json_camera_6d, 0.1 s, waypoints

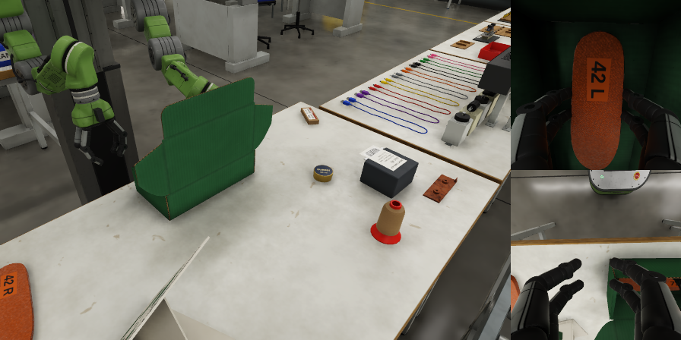R -394 -42 939, 10 87 49, 70 -41 58, 40, tips 18 -28 146, 18 28 146, -18 28 147, -18 -27 147. L -143 7 1063, -2 80 60, 70 44 -56, 69, tips 19 44 147, 18 -40 146, -18 -44 146, -18 46 147. Base. Camera 663, 3 -80 -60
{"right": {"position": [-0.394, -0.042, 0.939], "rotation": [-0.708, -0.286, 0.646, 0.699, -0.411, 0.585], "gripper": 0.040, "thumb": [0.018, -0.028, 0.146], "index": [0.018, 0.028, 0.146], "middle": [-0.018, 0.028, 0.147], "ring": [-0.018, -0.027, 0.147]}, "left": {"position": [-0.143, 0.007, 1.063], "rotation": [0.713, -0.409, 0.570, 0.701, 0.444, -0.558], "gripper": 0.069, "thumb": [0.019, 0.044, 0.147], "index": [0.018, -0.040, 0.146], "middle": [-0.018, -0.044, 0.146], "ring": [-0.018, 0.046, 0.147]}, "base": [0.000, 0.000, 0.000]}

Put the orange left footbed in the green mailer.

{"right": {"position": [-0.394, -0.043, 0.940], "rotation": [-0.709, -0.282, 0.646, 0.697, -0.413, 0.586], "gripper": 0.041, "thumb": [0.018, -0.028, 0.147], "index": [0.018, 0.028, 0.147], "middle": [-0.018, 0.028, 0.146], "ring": [-0.018, -0.028, 0.147]}, "left": {"position": [-0.143, 0.007, 1.063], "rotation": [0.713, -0.409, 0.569, 0.701, 0.443, -0.559], "gripper": 0.060, "thumb": [0.019, 0.043, 0.147], "index": [0.018, -0.038, 0.146], "middle": [-0.018, -0.041, 0.147], "ring": [-0.018, 0.043, 0.147]}, "base": [0.000, 0.000, 0.001]}
